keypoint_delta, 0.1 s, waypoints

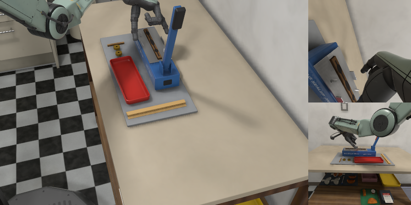R -17 720 1120, 21 77 -61, 95 -2 30, 71, tips 20 -5 149, 20 118 150, 8 52 89, -13 48 79. Camera 838, -1 69 72, 100 1 0

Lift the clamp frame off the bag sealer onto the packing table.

R502518497509501504491501499t500507500i500492500m500500500r500500499
